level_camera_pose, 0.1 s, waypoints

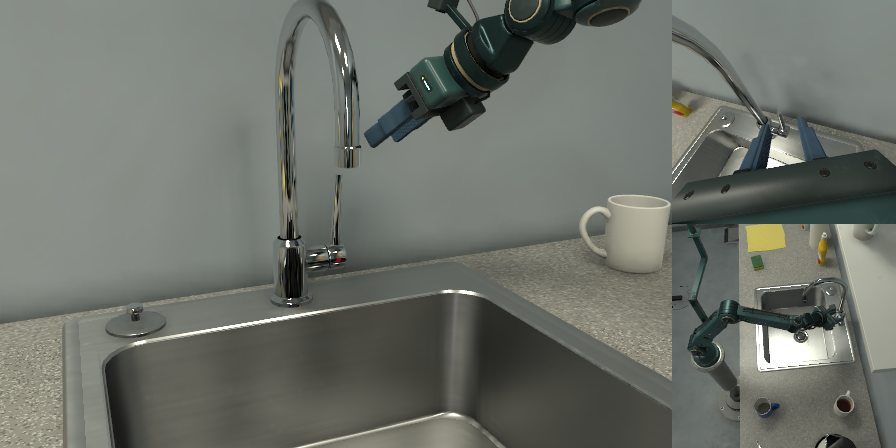R 59 109 780, -62 59 52, 64 -1 77, 36. Camera 1232, 0 27 96, 100 1 0
R515527445438559552564499577036

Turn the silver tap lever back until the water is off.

R520522441438558553564498577036
